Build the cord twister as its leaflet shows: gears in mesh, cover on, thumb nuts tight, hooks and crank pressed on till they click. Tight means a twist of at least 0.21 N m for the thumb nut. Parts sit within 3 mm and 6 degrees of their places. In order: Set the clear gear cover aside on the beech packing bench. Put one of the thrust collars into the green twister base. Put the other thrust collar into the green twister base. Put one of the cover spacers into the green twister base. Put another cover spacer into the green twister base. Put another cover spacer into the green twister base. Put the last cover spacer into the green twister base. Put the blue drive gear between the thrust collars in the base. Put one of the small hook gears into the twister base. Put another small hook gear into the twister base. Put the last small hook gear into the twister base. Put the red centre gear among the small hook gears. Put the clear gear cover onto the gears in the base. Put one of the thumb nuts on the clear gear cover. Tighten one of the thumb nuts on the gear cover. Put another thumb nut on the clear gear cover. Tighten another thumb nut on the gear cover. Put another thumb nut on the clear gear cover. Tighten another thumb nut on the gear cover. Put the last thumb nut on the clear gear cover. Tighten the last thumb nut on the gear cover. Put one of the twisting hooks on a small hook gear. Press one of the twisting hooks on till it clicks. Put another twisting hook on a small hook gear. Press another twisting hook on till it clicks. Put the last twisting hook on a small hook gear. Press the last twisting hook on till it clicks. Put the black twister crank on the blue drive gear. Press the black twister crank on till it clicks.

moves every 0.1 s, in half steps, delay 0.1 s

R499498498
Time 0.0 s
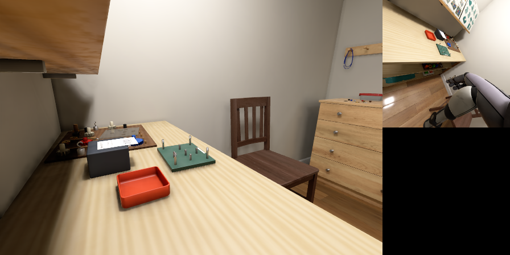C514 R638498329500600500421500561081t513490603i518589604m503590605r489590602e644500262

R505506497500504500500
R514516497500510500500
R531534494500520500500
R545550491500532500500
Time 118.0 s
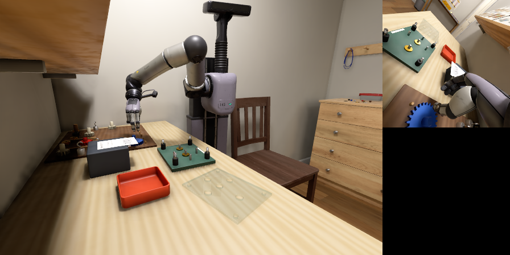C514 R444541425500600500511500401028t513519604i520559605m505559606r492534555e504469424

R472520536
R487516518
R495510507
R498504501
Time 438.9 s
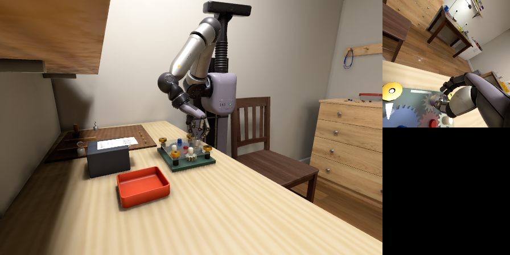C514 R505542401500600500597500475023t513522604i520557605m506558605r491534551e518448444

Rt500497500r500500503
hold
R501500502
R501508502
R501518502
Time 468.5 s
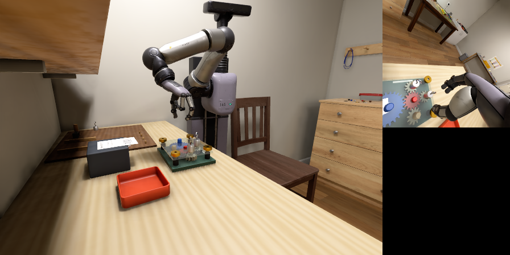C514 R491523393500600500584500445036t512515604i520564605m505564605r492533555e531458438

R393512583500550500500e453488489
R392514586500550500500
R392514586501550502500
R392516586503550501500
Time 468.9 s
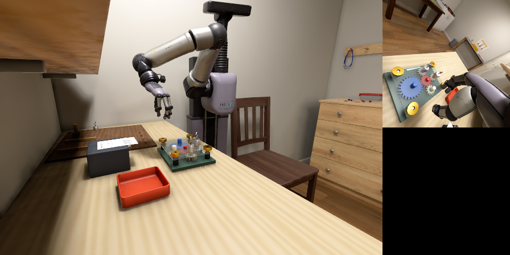C514 R473525407501600499565499424036t512515604i520564605m505564605r492533555e523455437

R392516586503550501500
R394516585501550502500
R392516586501550502500
R392516586501550502500
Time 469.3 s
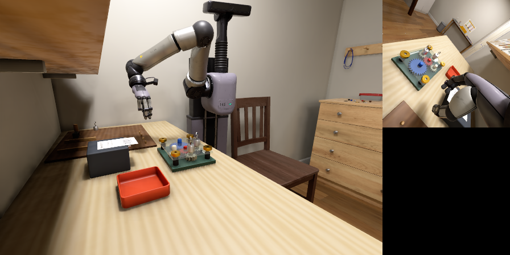C514 R455528420500600500541500409036t512515604i520564605m505564605r492533555e511454436

R392516586501550502500
R392516586501550502500
R394514585500550500500
R394514585500550500500
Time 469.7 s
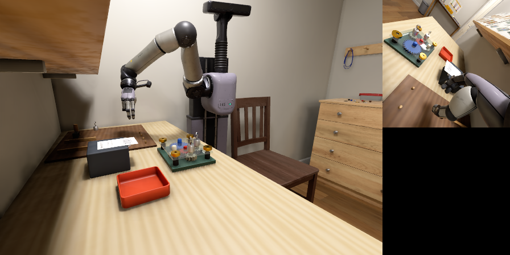C514 R437531434500600500514500401036t512515604i520564605m505564605r492533555e495454436

R392516586501550502500
R391516584501550502500
R391516584501550502500
R391516584501550502500
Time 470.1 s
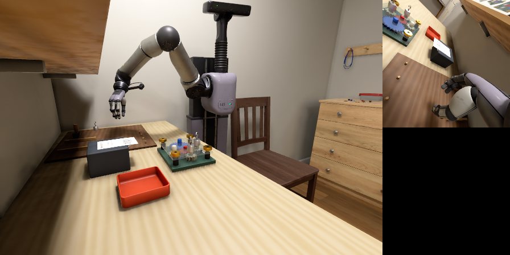C514 R419533448500600500485500401036t512515604i520564605m505564605r492533555e478457439

R393516583501550502500
R393514583501550502500
R393514583501550502500
R393514583501550502500
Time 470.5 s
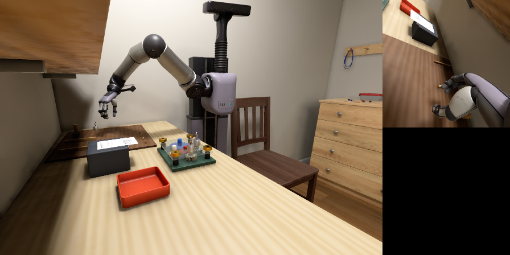C514 R400536462500600500458500409036t512515604i520564605m505564605r492533555e464463444

R393516583498550501500
R393516583499550503500
R397514579499548503500e436574537
R404512570501546502500e442582532
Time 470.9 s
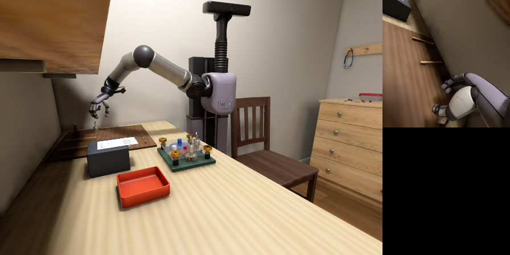C514 R383539476501600500434500424036t512515604i520564605m505564605r492533555e452471451

R426514556501536502500e454576525
R451518536501524502500e469554519
R474518519e483532511
R489512508499506503500e492516507
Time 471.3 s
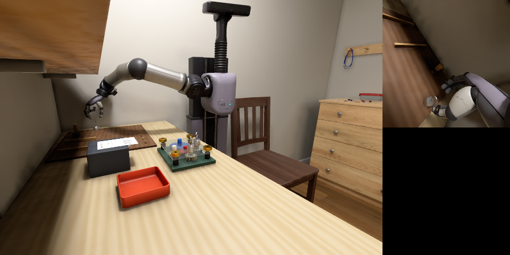C514 R371542485501600500421501438036t512515604i520564605m505564605r492533555e444483455

hold
hold
hold
hold
hold
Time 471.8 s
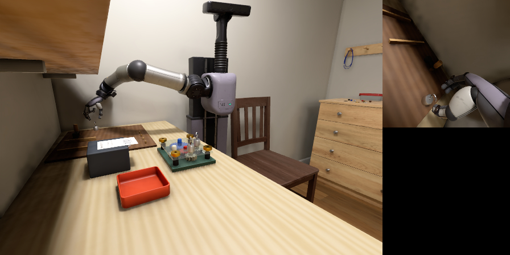C514 R370543486500600500420500440036t512515604i520564605m505564605r492533555e442485456

R503498496
R504498495
hold
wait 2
R503512496
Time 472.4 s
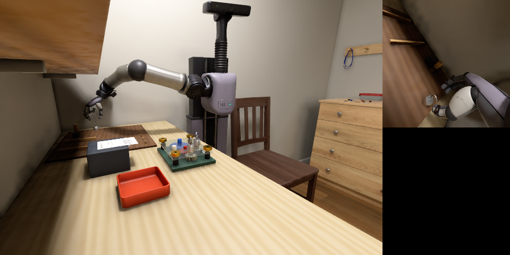C514 R370543485500600500420500440036t512515604i520564605m505564605r492533555e443485456

R503528496
R504548495
R504558495m500499500
R504556495t500505500i499497500m500497499
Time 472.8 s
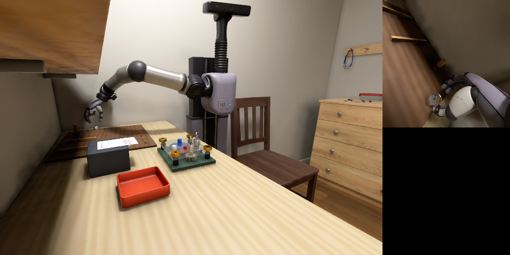C514 R370548485500600500420500440036t512515604i520564605m505564605r492533555e442485456

R503546496t500502501m500497500
R502528499t500506500i499497500m500497500
R502514499t500499500i500499500m500500501
Rt500499500m500501500
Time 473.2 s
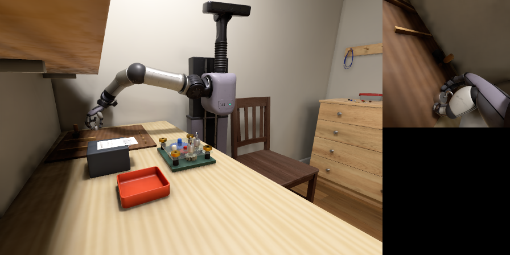C514 R370556484500600500420500440029t513519604i519561605m505561605r492533555e441488457

Rt500503500i501496500m500495500
Ri500495500
Rt500505500i500495500m500494500
Rt500504500i500495500m500494500
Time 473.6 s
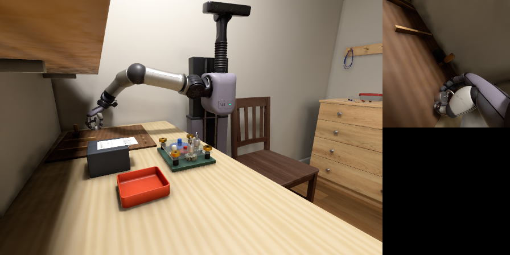C514 R370556484500600500420500440023t513521604i520557605m505557606r492533555e441488457

Rt500501500i500495500m500494500
Rt500499500i500495500m500500499
Rt500502500i500499500m500498499
Rt501510498i500498499m500495498
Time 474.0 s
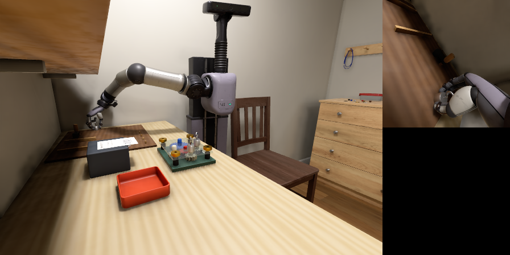C514 R370556484500600500420500440020t513520605i520552606m506554606r492533555e441488457

Rt501515496i499496498m499493498r500500498
Ri499495498
Ri499494498m500492497r500500497
Rm500492497
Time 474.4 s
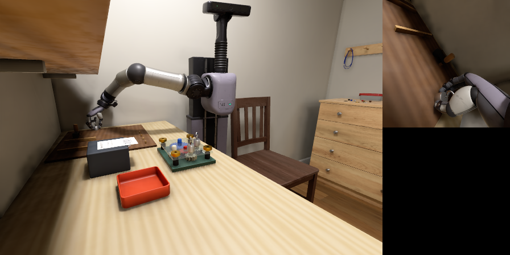C514 R370556484500600500420500440017t513523604i520552605m505554606r492533553e441488457

Rr500500498
hold
Rr500500498
hold
Rr500501498
R502490499
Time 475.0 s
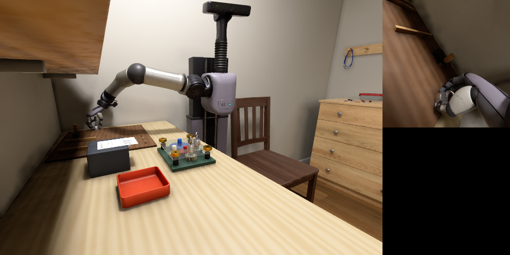C514 R370556484500600500420500440017t513523604i520552605m505554606r492533550e441488457

R502472499
R507458496500498500500r500501499
R515454490500496500500
R532462476500488500500
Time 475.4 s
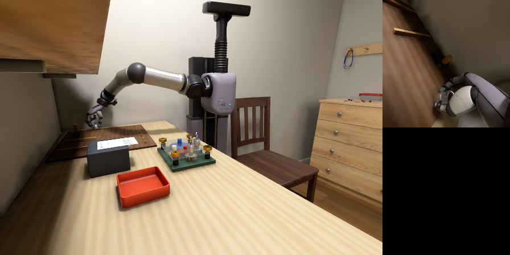C514 R370553484500600500420500439017t513523604i520552605m505554606r491535548e442487456

R556474456500478500500t500512497r500501499
R581484435500468500500
R597488422502462499500t500513496e554436457
R607490417502458499500t500515496i499494498m500491497
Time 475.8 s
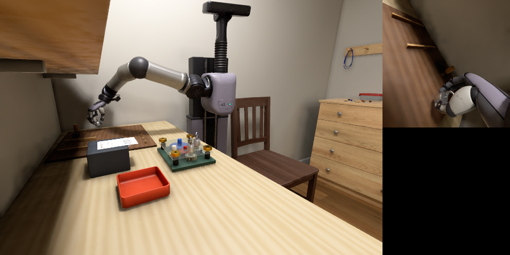C514 R377548478500600500427500432017t513523604i520552605m505554606r491536547e446481451

R611490412499454498500t501517495i499493498m500490496
R613490411499454498500t501518495
R613490411499454498500
R613490411502454499500i498493498
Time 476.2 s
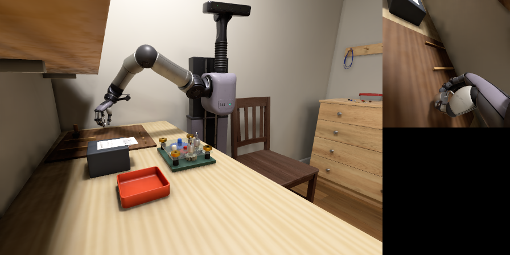C514 R395547464500600500445500416016t513524604i520551605m506554606r491536547e457471444

R613492411502454499500
R613492411499454498500
R613492411499454498500
R613490411499454498500
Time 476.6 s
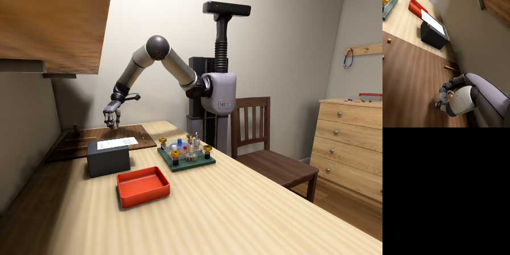C514 R413546450499600500468500405016t512524605i520552605m506554606r491536547e470464437

R612490414500454500500e591472480
R612490414500454500500e592474484
R612490414499454498500
R612490414499454498500
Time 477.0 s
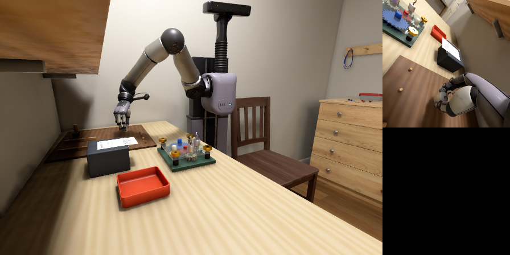C514 R431544435499600500494500400016t512524605i520552605m506554606r491536547e485460433

R612492414501456497500
R612492414502456499500
R612492414500456500500t501516495
R611490412500454500500t502517494
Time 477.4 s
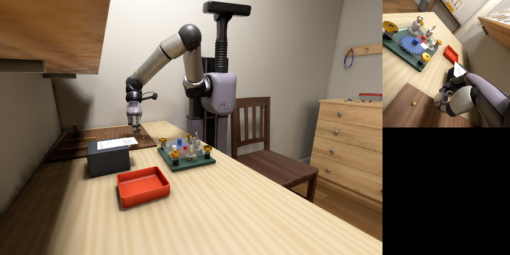C514 R449543421500600500519500402016t512524605i520552605m506554606r491536547e501457432

R610490413499454498500
R610490413499454498500
R611490415499456498500
R606492419499458498500t501515496i499493498m499491497
